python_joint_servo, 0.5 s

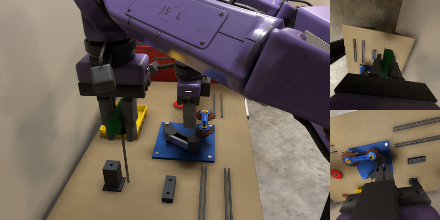R joints 116 24 74 109 -40 -94 -62, 409 -19 105, -1 -1 -100, 18 98 -1, 7. L joints 119 38 78 82 -25 -124 -13, 543 192 232, 0 0 -100, 98 -18 0, 21. Torso joints 691. Base. Camera 479 593 506, -2 -86 -51, -100 4 -3
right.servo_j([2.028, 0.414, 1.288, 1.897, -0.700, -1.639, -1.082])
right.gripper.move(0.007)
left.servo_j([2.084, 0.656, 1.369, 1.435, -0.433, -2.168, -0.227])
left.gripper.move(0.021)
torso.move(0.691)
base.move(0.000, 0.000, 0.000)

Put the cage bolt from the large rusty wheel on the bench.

right.servo_j([2.124, 0.012, 1.070, 1.500, -0.520, -1.420, -0.116])
right.gripper.move(0.000)
left.gripper.move(0.000)
